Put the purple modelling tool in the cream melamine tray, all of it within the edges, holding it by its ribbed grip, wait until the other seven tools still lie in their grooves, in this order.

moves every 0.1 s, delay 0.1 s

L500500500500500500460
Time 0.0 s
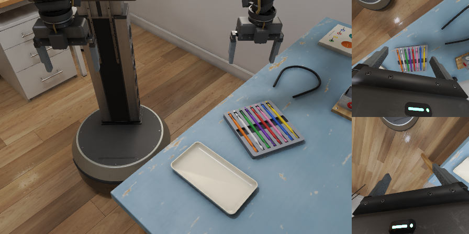C546 R436611405500600500600500503110e379518415 L557624432500600500600500503110e578529483

L500502500499500500460
L501505499497500500460
L503510496493500500460
L504515493488500500460
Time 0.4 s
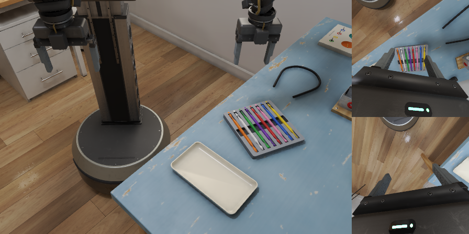C546 R436611404500600500600500503110e379518415 L557626431500600497600500503072e578530484

L505516491485500499460
L503514490485500499460e510540526
L502512489486500499474e504511519
L503511487485500499500e500492516
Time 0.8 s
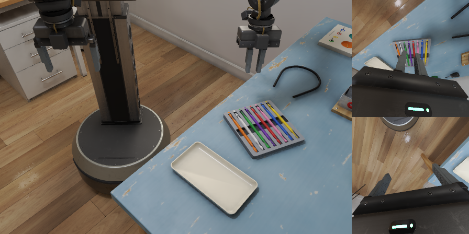C546 R436611405500600500600500503110e379518415 L559631428501598481600500503021e583544493

L504511485483500499500
L506515479482499500500
L508518473484498500500
L510522467489493499500
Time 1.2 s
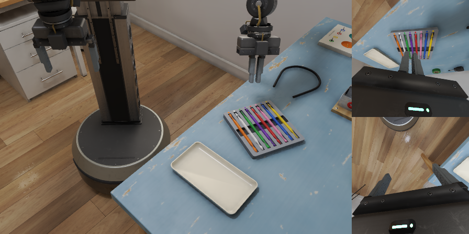C546 R435611405500600500600500503110e379518415 L560637421501591458600500503009e583543499

L510523463495486499500
L509524464499482500500
L507522468500482500500
L505520475500485499500
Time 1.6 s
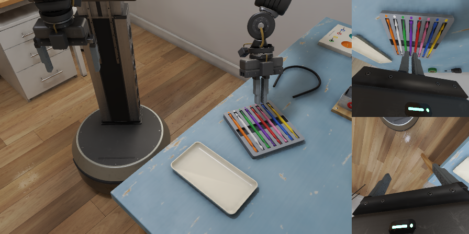C546 R436611405500600500600500503110e379518415 L564645409508588453598500518009e584569496

L504519481500488499500
L503516488500491500500
L502512494500495500500
L501508498500497500500
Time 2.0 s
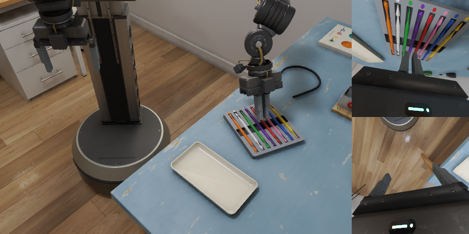C546 R436611404500600500600500503110e379518415 L565653400516588455594500535009e579587488

hold
hold
hold
hold
L500504500
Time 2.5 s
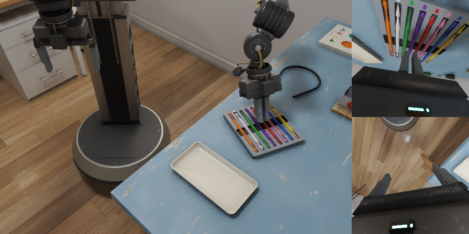C546 R436611405500600500600500503110e379518415 L566655400517588455593500536009e578589487

L500508500
L499511500
L499511500
L500511501
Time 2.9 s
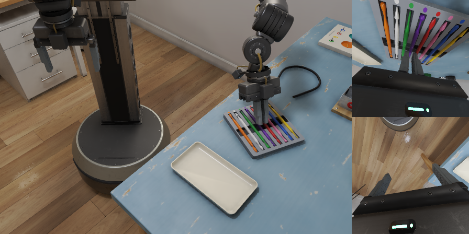C546 R436611405500600500600500503110e379518415 L565658400517588455593500536009e578590488

L500510500
L500508500
L499506500
hold
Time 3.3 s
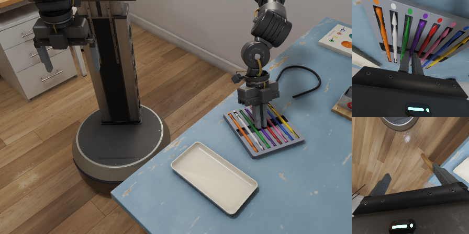C546 R436611405500600500600500503110e379518415 L566661400517588455593500536009e577592488

L499502500
L500501500
L500500500500500500491
hold
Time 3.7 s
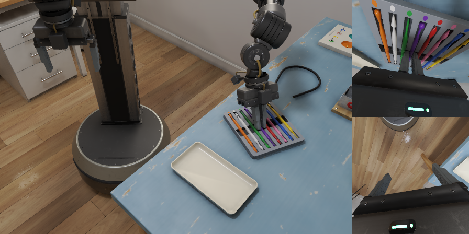C546 R436611405500600500600500503110e379518415 L565662400517588455593500536009e577593488

hold
hold
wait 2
L500497500
L500493500
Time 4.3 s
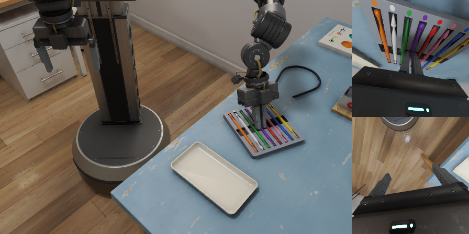C546 R436611405500600500600500503110e379518415 L566662400517588455593500536008e577593488

L500487500
L498483499
L493478493
L486476485500499500500e495500477
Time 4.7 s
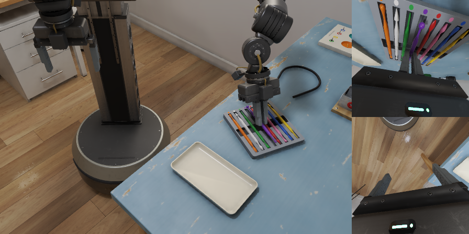C546 R436611405500600500600500503110e379518415 L565657400517588455593500536008e577591488

L476481474500495501500e489504461
L468488466500491501500e483505447
L464494460499487502500e477503439
L463496459499486502500e474498438
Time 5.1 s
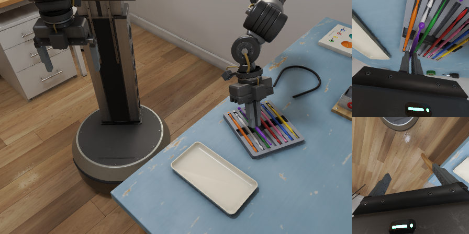C546 R436611405500600500600500503110e379518415 L555651389520588456590502544008e574592475

L463499460499485502500e471494440
L463501461499485502500e468489441
L464503461498486502500e467487446
L466504463498487502500e466485451
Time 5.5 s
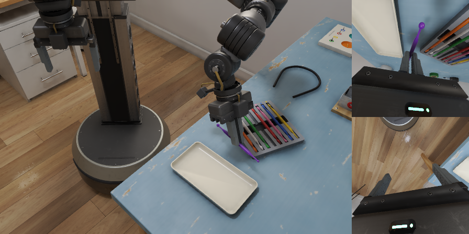C546 R436611405500600500600500503110e379518415 L543650375525588459581505559008e563590451

L470505468499489501500e468486459
L474505473499492501500e470490467
L480506479499495501500
L485507484
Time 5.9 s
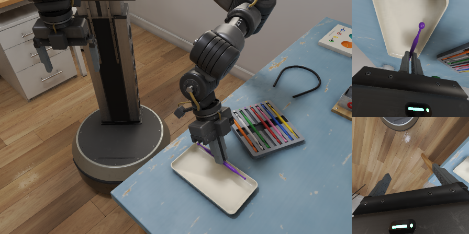C546 R436611404500600500600500503110e379518415 L531652362529588462571507570008e550584434

L491507490499499500500
L494507495
L498504499500500500500
hold
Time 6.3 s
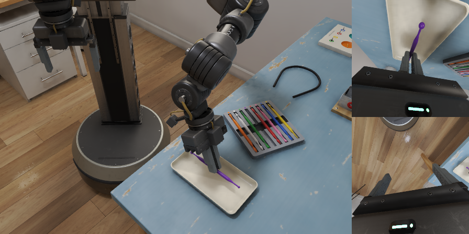C546 R436611404500600500600500503110e379518415 L526655357530587462569508572008e544586430

hold
L500504500
L500508500
L500511500
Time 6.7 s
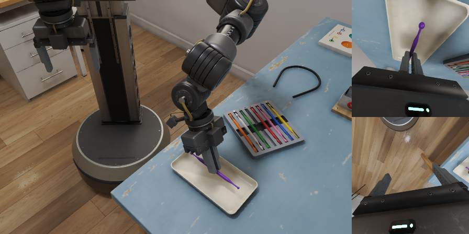C546 R436611405500600500600500503110e379518415 L526656357530588462569508572008e544586430

L500511500
L499511500
L499510500
L500508500
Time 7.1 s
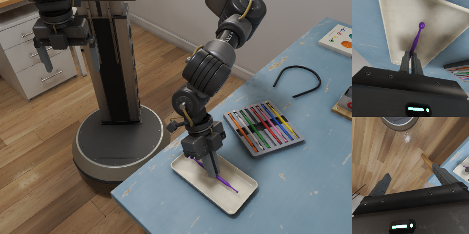C546 R436611405500600500600500503110e379518415 L526661357530588462569508572008e544588431

L500506500
L500503500
L500501500500500500510
L500500501500500500507
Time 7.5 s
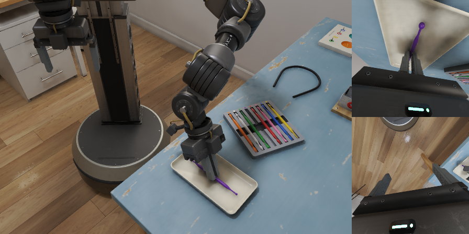C546 R436611405500600500600500503110e379518415 L526663357530588462569508572008e543590431

hold
hold
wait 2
L500496500
L500490500
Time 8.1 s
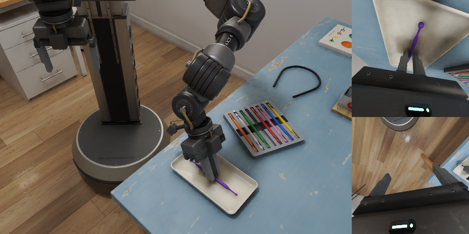C546 R436611405500600500600500503110e379518415 L526663358530588462569508572015e543590431

L500480500
L500472501500501500500
L499465502500506499500
L500462503501512498540e515474502
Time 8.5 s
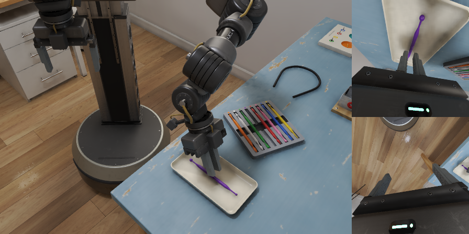C546 R436611404500600500600500503110e379518415 L526656358529588462569508572015e544587431

L500464505502515498540e517468503
L500468506502515498540e518468505
L499474508502513499540e515473506
L500478508501511499540e512476506
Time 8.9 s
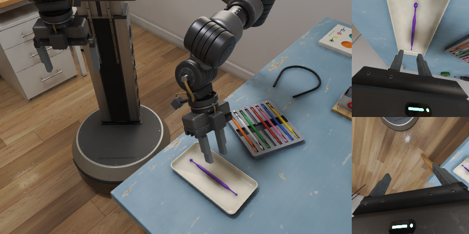C546 R436611405500600500600500503110e379518415 L526643359524587458581506558043e550576432

L500485507501507500540e509482505
L500490506501504500538e507488504
Le502493501
hold
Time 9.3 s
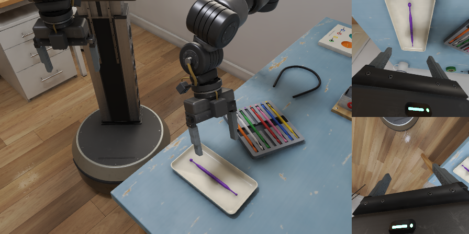C546 R436611405500600500600500503110e379518415 L526636362520588457587504549101e554569434

L500500500
hold
hold
hold
